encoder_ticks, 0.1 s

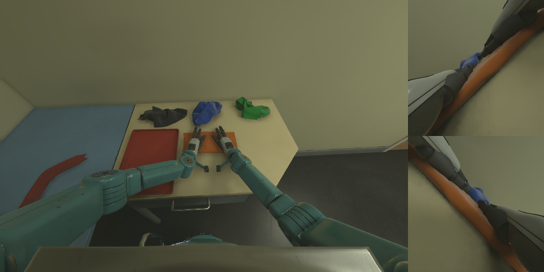R joints 24 4 -31 56 -38 -14 57, 578 -95 757, 43 9 -90, 88 19 44, 30, tips 56 104 74, 27 144 97, 4 153 102. L joints 45 7 -89 50 -33 -42 110, 571 41 757, 44 -5 -90, -89 9 -44, 29, tips 55 -105 73, 27 -143 97, 4 -153 102. Torso joints 378. Base. Head 0 52. Camera 120 0 1428, 62 0 -78, 0 -100 0
2320,2093,1691,2681,1611,1892,2699,30,56,104,74,27,144,97,4,153,102,2565,2123,1035,2620,1672,1565,3298,29,55,-105,73,27,-143,97,4,-153,102,378,0,0,2048,2048,2634

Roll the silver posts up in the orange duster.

2316,2093,1695,2683,1606,1893,2699,30,57,103,74,27,143,97,4,153,102,2563,2121,1034,2616,1670,1564,3299,30,55,-104,74,27,-143,97,4,-153,102,378,0,0,2048,2048,2634
